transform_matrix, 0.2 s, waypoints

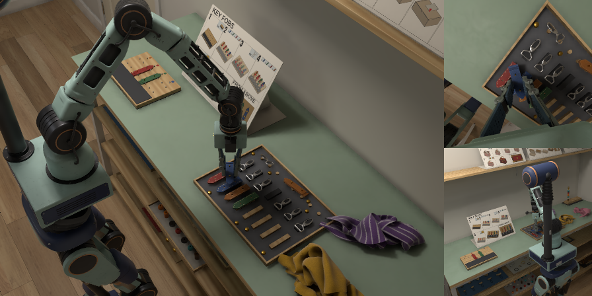R 456 -181 918, -1 0 -100, 83 -56 -1, 23. Base. Camera -196 -1124 2211, 38 58 -72, 83 -55 0
matrix: 0.556 0.831 -0.006 0.456 0.831 -0.556 -0.001 -0.181 -0.004 -0.005 -1.000 0.918; gripper: 0.023
base: 0.000 0.000 0.000

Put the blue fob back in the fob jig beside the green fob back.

matrix: 0.346 0.938 -0.006 0.458 0.938 -0.346 -0.002 -0.126 -0.004 -0.005 -1.000 0.919; gripper: 0.019
